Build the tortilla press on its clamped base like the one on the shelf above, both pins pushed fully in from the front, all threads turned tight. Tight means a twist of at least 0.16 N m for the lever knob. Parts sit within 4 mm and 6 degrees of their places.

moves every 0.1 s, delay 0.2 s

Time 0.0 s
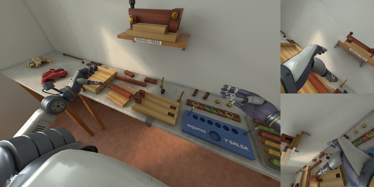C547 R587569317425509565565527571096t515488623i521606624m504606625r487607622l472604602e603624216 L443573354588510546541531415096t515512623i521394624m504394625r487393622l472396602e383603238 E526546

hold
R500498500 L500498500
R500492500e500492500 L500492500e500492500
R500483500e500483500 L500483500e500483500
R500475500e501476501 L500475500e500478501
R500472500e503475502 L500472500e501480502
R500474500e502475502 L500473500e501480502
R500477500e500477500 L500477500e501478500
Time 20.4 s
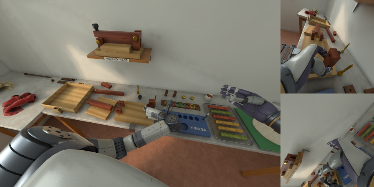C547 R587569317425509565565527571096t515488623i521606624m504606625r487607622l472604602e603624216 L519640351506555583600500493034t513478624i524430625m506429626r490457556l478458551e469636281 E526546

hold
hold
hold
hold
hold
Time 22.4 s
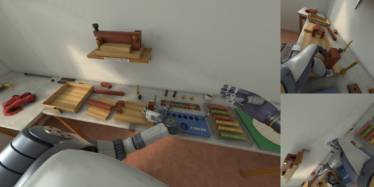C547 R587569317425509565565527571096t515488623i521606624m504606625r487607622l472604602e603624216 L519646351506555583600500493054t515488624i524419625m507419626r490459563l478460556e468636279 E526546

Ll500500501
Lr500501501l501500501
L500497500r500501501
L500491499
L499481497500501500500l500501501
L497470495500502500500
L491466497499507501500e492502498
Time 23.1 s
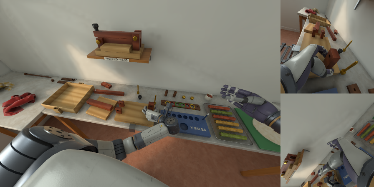C547 R587569317425509565565527571096t515488623i521606624m504606625r487607622l472604602e603624216 L519644351506555583600500493052t515487624i523420625m507419626r490460566l479460559e468636279 E526546

L484470502499513502500e480505492
L478479506499517503500e467507492
L475485508499519504500
L474488509499519504500t500496500
L472488511499519504500t501488500
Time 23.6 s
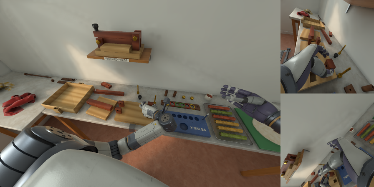C547 R587569317425509565565527571096t515488623i521606624m504606625r487607622l472604602e603624216 L513630351520557580597502474059t515494624i523420625m507419626r490460566l479461559e457638278 E526546

L471489510498519504500t498486500
L472489510498520503500t498488500
L476489510499520503500t500499500e446487511
L478489510499520503500e444482512
L477488510499519504500t500503500e445478511
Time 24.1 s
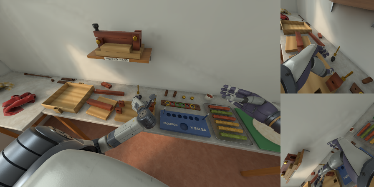C547 R587569317425509565565527571096t515488623i521606624m504606625r487607622l472604602e603624215 L503625355539561569584507447049t515484624i523420625m507419626r490460566l479461559e438637280 E526546

L476489510498519504500e444473509
L476489510498519503500e444467509
L476488510498520503500
L477488510498520503500
L478489510498519504500
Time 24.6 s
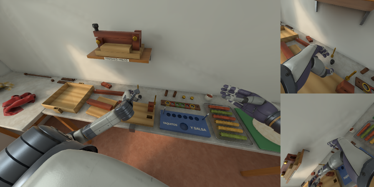C547 R587569317425509565565527571096t515488623i521606624m504606625r487607622l472604602e603624216 L491619359557565549559509420052t515487624i523420625m507419626r490460566l479461559e404621287 E526546

L477489511498519504500
L477489510498519503500e452432505
L478489510498519503500
L480489509498518503500
L484491508499515502500
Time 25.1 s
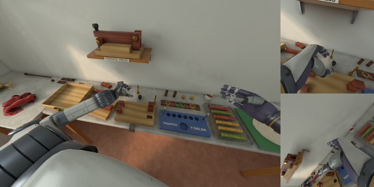C547 R587569317425509565565527571096t515488623i521606624m504606625r487607622l472604602e603624216 L481614363565570529532510406052t515487624i523420625m507419626r490460566l479461559e384598289 E526546

L490493506499510501500
L494496503500506501500
hold
hold
hold
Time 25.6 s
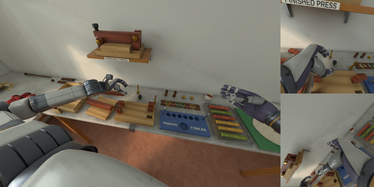C547 R587569317425509565565527571096t515488623i521606624m504606625r487607622l472604602e603624216 L474610366567573512509509401052t515487624i523420625m507419626r490460566l479461559e374575289 E526546

B500501500
B498507496
B495518489
B491532480
B487543472
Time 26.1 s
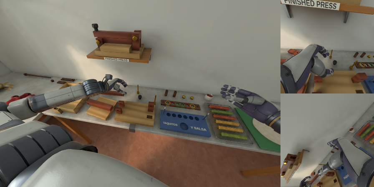C547 R587570317425509565565527571096t515488623i521606624m504606625r487607622l472604602e603624216 L473610366567573512509509401052t515487624i523420625m507419626r490460566l479461560e374575289 E526546

L495501501 B484552466
B481559462
B478560461
B476559460
B476555462
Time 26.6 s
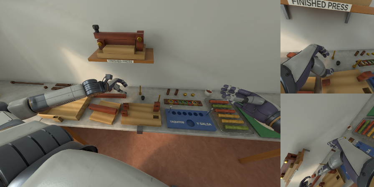C547 R587569317425509565565527571096t515488623i521606624m504606625r487607622l472604602e606624217 L474610366567573512509509401052t515487624i523420625m507419626r490460566l479461559e377575288 E526546

B478549466
B481539472
B484529479
B490518487
L503499499500500500500
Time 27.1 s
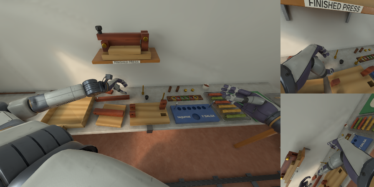C547 R587569317425510565565527571096t515488623i521606624m504606625r487607622l472604602e606624216 L474610366567573512509509401052t515487624i523420625m507419626r490460566l479461559e376575289 E526546

hold
hold
hold
L499500500
hold
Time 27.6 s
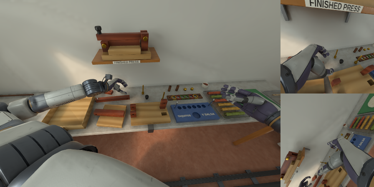C547 R587569317425509565565527571096t515488623i521606624m504606625r487607622l472604602e602624216 L474610366567573512509509401052t515487624i523420625m507419626r490460566l479461559e373575289 E526546

hold
hold
L499502502501500502500t500502500i500498500m500498499
L496504504503500505500
L490507509505501509500m500499500
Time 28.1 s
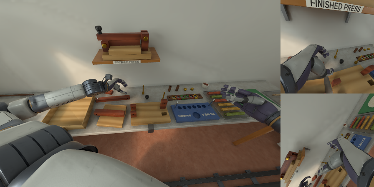C547 R587569317425509565565527571096t515488623i521606624m504606625r487607622l472604602e603624216 L474610366567573512509509401052t515487624i523420625m507419626r490460566l479461559e374575289 E526546

L487511513507501513500
L485514516508501516500
L484515517508501518500
L483515517507501518500
L483515517507501519500
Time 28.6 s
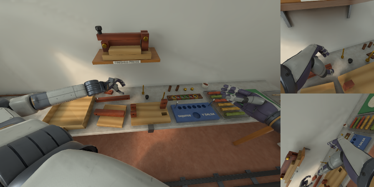C547 R587569317425509565565527571096t515488623i521606624m504606625r487607622l472604602e603624216 L467616373549585521503522402055t515488624i523418625m507418625r490460566l479461559e375571293 E526546

L482516517506501519500
L483516518506501520500
L483517518504501520500
L484516517504501520500
L483516518503501520500
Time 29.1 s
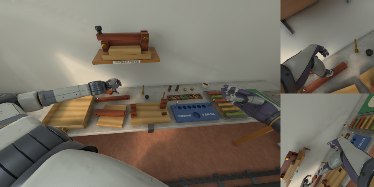C547 R587569317425509565565527571096t515488623i521606624m504606625r487607622l472604602e603624216 L457624382520594529493531405055t515488624i523418625m507418625r490460566l479461559e378574297 E526546

L484517518502501520500
L484516518501500520500
L485516517500500520500
L485516517499500520500
L484517518498500520500
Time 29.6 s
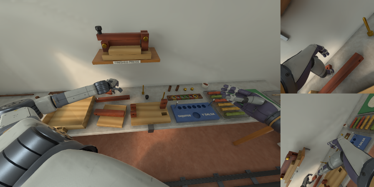C547 R587569317425509565565527571096t515488623i521606624m504606625r487607622l472604602e603624216 L448633391488594532481529406055t515488624i523418625m507418625r490460566l479461560e383584301 E526546

L484516518497500520500
L485516518496500520500
L486516517495499520500
L486516516495499519500
L487515516494499518500
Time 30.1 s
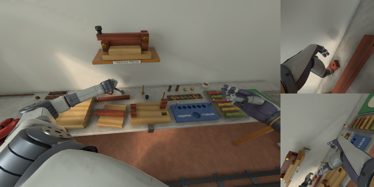C547 R587569317425509565565527571096t515488623i521606624m504606625r487607622l472604602e603624216 L440640399459587527473517405055t515488624i523418625m507418625r490460566l479461560e390591306 E526546

L488513514494499516500
L491509511496499512500
L494506506498499508500
L498503503499500504500
hold
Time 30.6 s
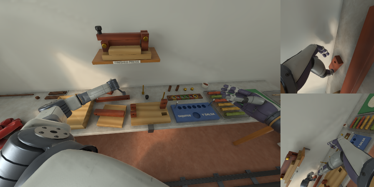C547 R587569317425509565565527571096t515488623i521606624m504606625r487607622l472604602e603624216 L433646405437575519473501404055t515488624i523418625m507418625r490460566l479461560e401597313 E526546

L500500500
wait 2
L498504500
L497509500
L495515501
L494518501
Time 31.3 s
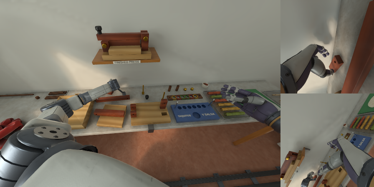C547 R587569317425509565565527571096t515488623i521606624m504606625r487607622l472604602e603624216 L432647406436574518473500404055t515488624i523418625m507418625r490460566l479461560e401598313 E526546

L495517501
L497515501
L499511500
L499509500
L500505500
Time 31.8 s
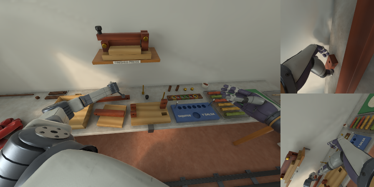C547 R587569317425509565565527571096t515488623i521606624m504606625r487607622l472604602e603624216 L430655406436574518473500404055t515488624i523418625m507418625r490460566l479461560e402600312 E526546

hold
hold
Lt500493500i500506500m500506500
Lt500487500i500512500m500512500
Lt500488500i500512500m500512500
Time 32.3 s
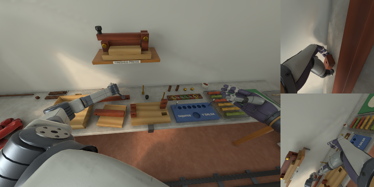C547 R587569317425509565565527571096t515488623i521606624m504606625r487607622l472604602e603624216 L430656406436574519473500404055t515488624i523418625m507418625r490460566l479461560e403601312 E526546

Lt500490500i500511500m500512500
Lt501496499i500502500m500503499
Lt502480495i499507498m499507496r500499498l500499498
Lt503466489i499512496m499513494r500500497l501500497
Lt503464487i499516495m499516493r500500497l501499497
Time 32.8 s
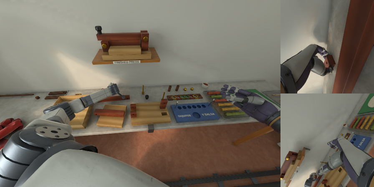C547 R587569317425509565565527571096t515488623i521606624m504606625r487607622l472604602e603624216 L430656406436574519473500404036t515479624i523429625m507429625r490460565l478461559e403601312 E526546

Lt503467489i499517496m499517494r500500497l501499497
Lt502475493i499513497m499514496r500500497
Lr500500497l500500498
Lr500500497l500500498
Lt502474492l500500498
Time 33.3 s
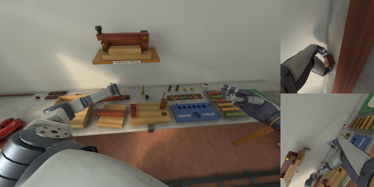C547 R587569317425509565565527571096t515488623i521606624m504606625r487607622l472604602e603624216 L430656406436574519473500404034t515478624i524429625m506429625r490460560l479460555e403601312 E526546

Lr500499497l500499498
L500497500
L500492500
L500481499r499499499l500499499
L502470496e491486503
L503462490t502472492i498514497m500515495r499498499e487482502
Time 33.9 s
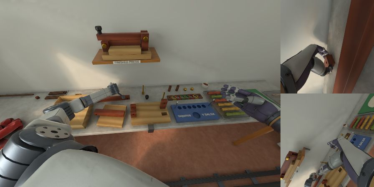C547 R587569317425509565565527571096t515488623i521606624m504606625r487607622l472604602e603624216 L430655406436574518473500404034t515478624i524429625m506429626r490459557l479459552e402600312 E526546

L506458482t503469490i498516496m500516494
L508459476t503466488i498518495m499518493
L510463473t503464487i498519495m499519493
L508472476
L506481482
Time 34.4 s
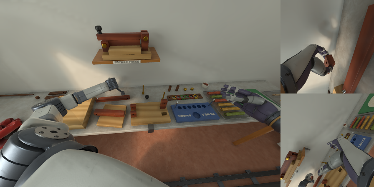C547 R587569317425509565565527571096t515488623i521606624m504606625r487607622l472604602e603624216 L433636398436574519472501404034t515478624i523429625m506429626r490457556l478458551e394591311 E526546

L503490490
L502496495
hold
L500500500
hold
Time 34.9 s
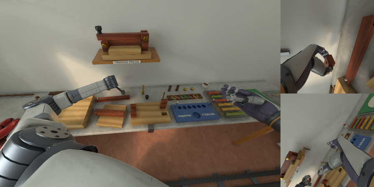C547 R587569317425509565565527571096t515488623i521606624m504606625r487607622l472604602e603624216 L435629392436574519472500404034t515478624i523429625m507429626r490457556l478458551e392589310 E526546

B500499500
B502496503
B507489508
B511481513
B515473518
B519466524
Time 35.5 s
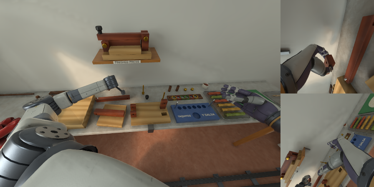C547 R588569317425510565565526571096t515488623i521606624m504606625r487607622l472604602e606624216 L435629392436575519473500404034t515478624i523429625m507429626r490457556l478458551e394589310 E526546

L502499500500499501500 B523458528
B525451533
L502500500 B526446536
B527442539
B527438541
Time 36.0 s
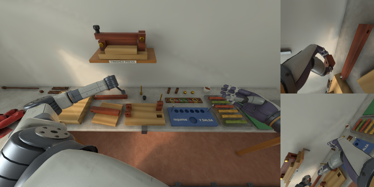C547 R587569317425510565565527571096t515488623i521606624m504606625r487607622l472604602e604624216 L435629392435574518473500404034t515478624i523429625m507429626r490457556l478458551e394589310 E526546

B525436542
B523434543
B521434543
B519434543
B516437541
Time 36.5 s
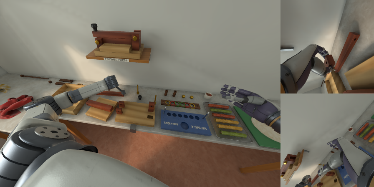C547 R587569317425509565565527571096t515488623i521606624m504606625r487607622l472604602e607624217 L435629392435574518473500404034t515478624i523429625m507429626r490457556l478458551e395589308 E526546

B513441538
B510445536
B508451533
B506458528
B504465523
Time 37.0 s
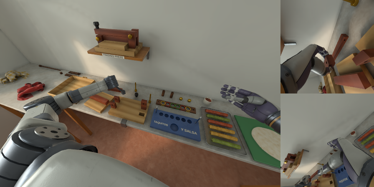C547 R587569317425509565565527571096t515488623i521606624m504606625r487607622l472604602e603624216 L435629392435574518473500404034t515478624i523429625m507429626r490457556l478458551e392589310 E526546

B502472518
B501480513
B501489507
hold
hold
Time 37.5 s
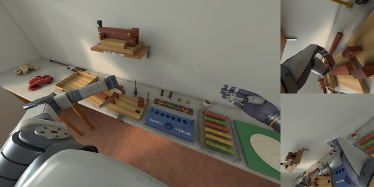C547 R587569317425509565565527571096t515488623i521606624m504606625r487607622l472604602e603624216 L435628392435574518473500404034t515478624i523429625m507429626r490457556l478458551e392589311 E526546

hold
hold
hold
hold
hold
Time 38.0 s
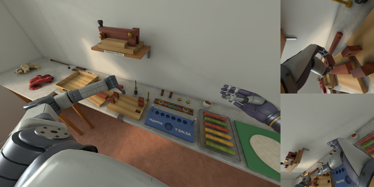C547 R587569317425510565565527571096t515488623i521606624m504606625r487607622l472604602e603624216 L435629392435574518473500404034t515478624i523429625m507429626r490457556l478458551e393589310 E526546

hold
hold
hold
hold
L503497497502500499500
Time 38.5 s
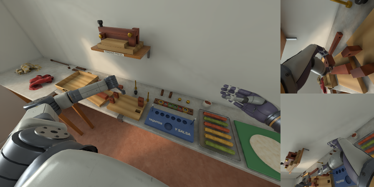C547 R587569317425509565565527571096t515488623i521606624m504606625r487607622l472604602e603624216 L435629392435574518473500404034t515478624i523429625m507429626r490457556l478458551e393589310 E526546

L507494494505500497500
L514490488509500495500
L520486484513500493500
L524483480515500491500
L525482479516500489500t502464487i499518495m499518493
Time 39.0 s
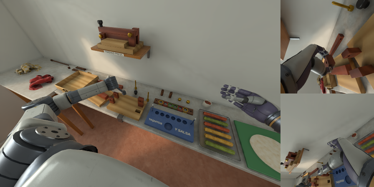C547 R587569317425509565565527571096t515488623i521606624m504606625r487607622l472604602e603624216 L439626389439575524474509404034t515478624i523429625m507429626r490457556l478458551e391589309 E526546

L524484480515499487500
L523487481514498485500
L522489482512497484500
L521491482511497484500
L520494483509496483500
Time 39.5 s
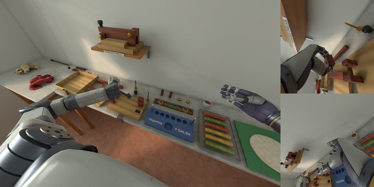C547 R587569317425509565565527571096t515488623i521606624m504606625r487607622l472604602e603624216 L451618380455578543481539410034t514478624i524429625m506429626r490457556l478458551e391593305 E526546

L520496483509495482500e508516496
L519496485508495482500e509517496
L518497485507495483500
L517498485506495482500
L517497486506494482500
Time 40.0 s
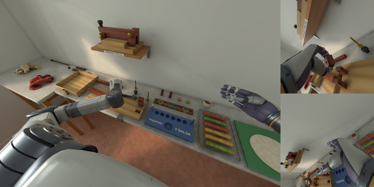C547 R587569317425509565565527571096t515488623i521606624m504606625r487607622l472604602e603624216 L462615372476581553502555417034t514478624i524429625m506429626r490457556l478458551e394601302 E526546

L517497486505494481500
L517497486505494482500
L517498486505493482500t504464487
L517499487504493482500
L517499487503493481500e520521492
